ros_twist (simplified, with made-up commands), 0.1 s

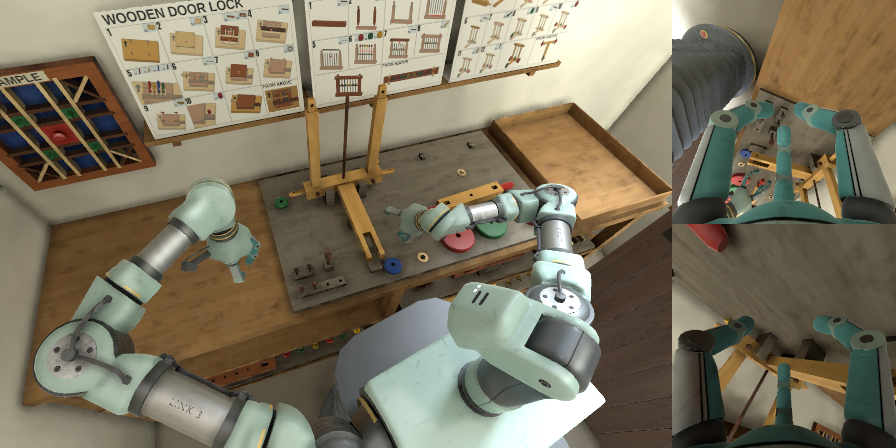R 500 -268 902, 62 -8 -78, -9 98 -17, 76, tips 0 -46 147, 40 23 147, -40 23 146. L 474 232 1074, 0 0 -100, 71 71 0, 27, tips 0 22 146, 19 -11 146, -19 -11 146. Base. Camera 58 215 1780, 49 -28 -83, -47 -88 2

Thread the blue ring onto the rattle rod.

right_twist: {linear: {x: -0.108, y: 0.034, z: -0.007}, angular: {x: 0.21, y: 0.59, z: -0.34}}
right_gripper: {position: 0.076}
right_thumb: {thumb_x: 0.000, thumb_y: 0.000, thumb_z: 0.000}
right_index: {index_x: 0.000, index_y: 0.000, index_z: 0.000}
right_middle: {middle_x: 0.000, middle_y: 0.000, middle_z: 0.000}
left_twist: {linear: {x: 0.000, y: 0.000, z: 0.000}, angular: {x: 0.00, y: 0.00, z: 0.00}}
left_gripper: {position: 0.027}
left_thumb: {thumb_x: 0.000, thumb_y: 0.000, thumb_z: 0.000}
left_index: {index_x: 0.000, index_y: 0.000, index_z: 0.000}
left_middle: {middle_x: 0.000, middle_y: 0.000, middle_z: 0.000}
cmd_vel: {linear: {x: 0.000, y: 0.000}, angular: {z: 0.00}}
